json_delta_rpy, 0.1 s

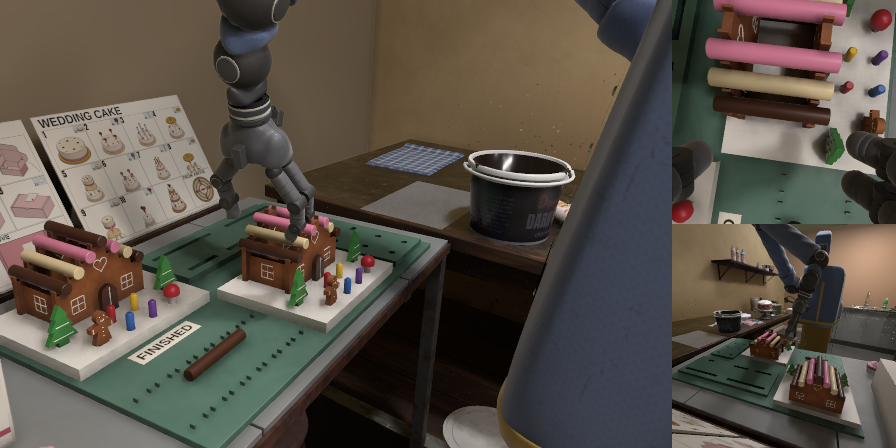R 634 0 178, 13 -28 -95, -97 -25 -6, 93, tips 0 -62 177, 15 53 178, -15 54 178. Camera 13 620 503, 57 -74 -36, -78 -62 4

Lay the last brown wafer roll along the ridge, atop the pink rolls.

{"arm": {"position": {"x": -5.9, "y": 15.3, "z": -5.5}, "rotation": {"roll": 1.2, "pitch": 0.2, "yaw": 0.0}, "grip": 0.49, "thumb": {"thumb_x": 0.0, "thumb_y": 2.3, "thumb_z": -0.1}, "index": {"index_x": 0.0, "index_y": -3.3, "index_z": 0.0}, "middle": {"middle_x": 0.0, "middle_y": -3.3, "middle_z": 0.0}}}
